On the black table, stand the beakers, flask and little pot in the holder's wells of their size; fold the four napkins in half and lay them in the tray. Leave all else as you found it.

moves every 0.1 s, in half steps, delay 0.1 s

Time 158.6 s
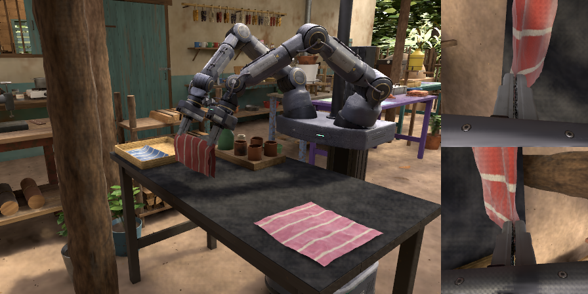C516 R460583564461587469433450446002e521485632 L492583523461587469568550554002e582492548

B516472500
L495500503498500500500 B521463500
R495502503498500498500 B520464500
R504496501 B515472500
B507485500
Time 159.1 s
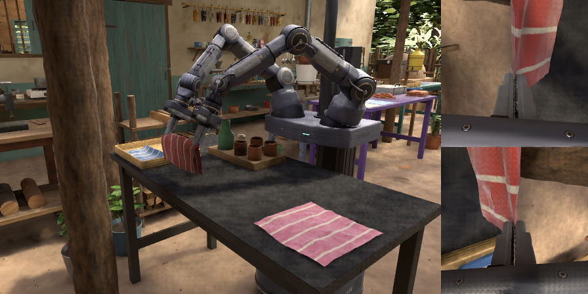C516 R443584570461587469432450446002e503485640 L475584530461587469568550554002e564492555

B501490500
B499480500
B499463500
B499451500
B499446500
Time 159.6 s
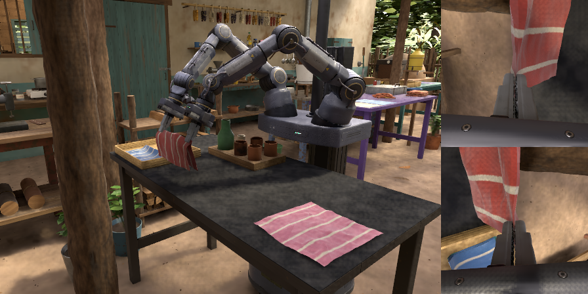C516 R435583579461587469432450446002e494485651 L467583538461587469567550554002e555492566

L502498502 B500450500
B500461500
B500476500
B499489500
B496491500
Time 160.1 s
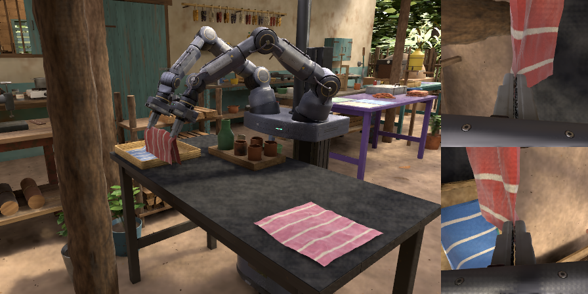C516 R421583596461587469432450446002e483485664 L453583555461587468568550554002e544492580

B490481500
B485468500
B480457499
B477450499
B475444499
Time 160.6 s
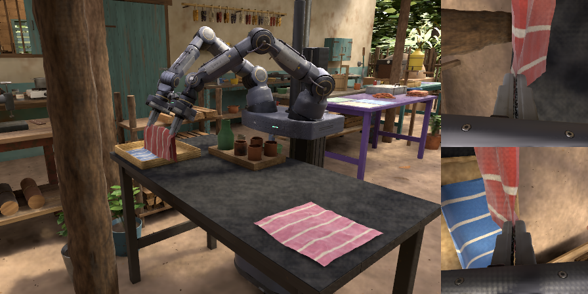C516 R418583612461587469432450446002e478485684 L450583572461587469568550554002e539492600

B474442500
B474443500
B475447499
B478452499
B482461500
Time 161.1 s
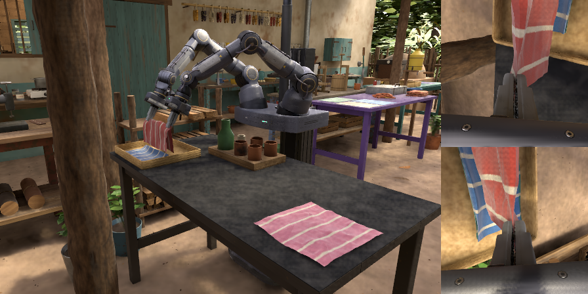C516 R409583644461587469432450446002e470485715 L441583604461587469568550554002e531492630

B487471500
B492484500
hold
hold
hold
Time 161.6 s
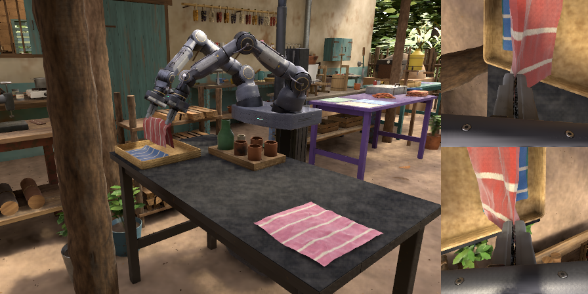C516 R407583653461587469432450446002e467486723 L439583613461587469568550554002e528492638

hold
R501498504
hold
hold
B500500500
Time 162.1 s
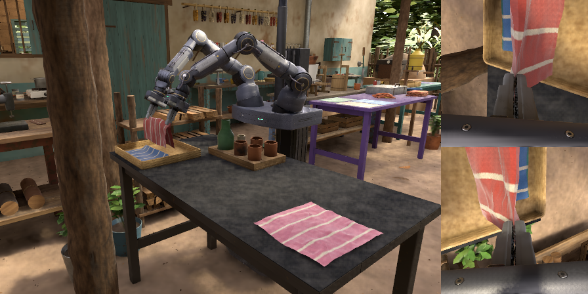C516 R407583654461587469432450446002e467486723 L439583614461587469568550554002e528492639

L499498504
hold
hold
hold
hold
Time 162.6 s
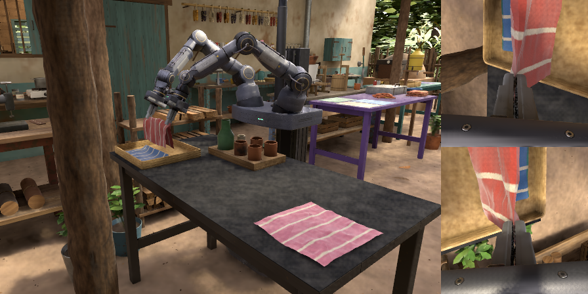C516 R407583654461587469432450446002e467486723 L439583614461587469568550554002e528492639

R498508502 L498510502
R494520501 L496522501
R489536502 L492534500
R489544502 L489540502
R491544502 L493542503
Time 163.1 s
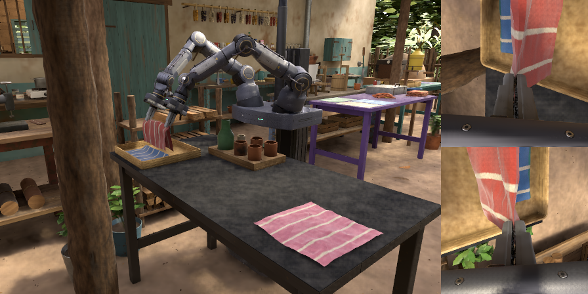C516 R405588654461587469432450446002e465490721 L437588613461587469568550554002e526497639

R497538505 L499540506
R506530510 L506532510
R515526514 L513526513
R521518517 L519518516
R520514519 L522514519
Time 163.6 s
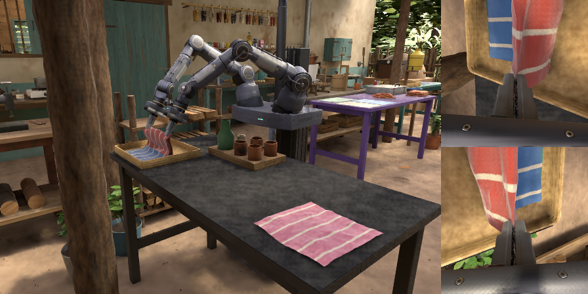C516 R406598655461587469432450446002e464492718 L438598615461587469568550554002e524500641

R520514519 L522514519
R522518519 L520516521
R522518519 L520518519
R520518519 L521518517
R518520518502500498500 L520518519500500498500
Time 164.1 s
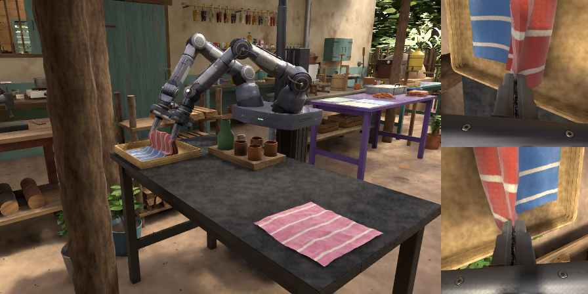C516 R412602660461587469432450446002e467489714 L444602620461587469568550554002e523498646

R520522519503500497500 L520520519503500497500
R520520519503500497500 L520520519503500495500
R522520519503500495500 L520520519503500495500
R521520517503500495500 L520520519503500495500
R520522519503500495500 L520522519503500497500
